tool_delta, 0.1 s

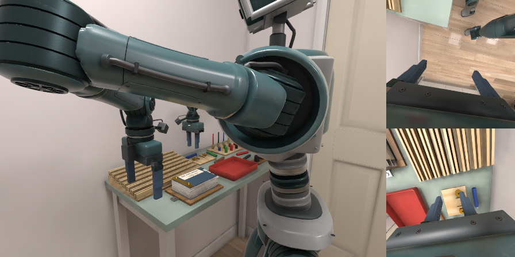R -4 347 1118, 0 100 0, -72 0 69, 42. L -128 271 534, 0 100 0, 70 0 -71, 110. Base. Camera 452, 0 23 97, 100 1 0

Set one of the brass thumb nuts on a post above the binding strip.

R476516534499499499500 L500500500 B500500500
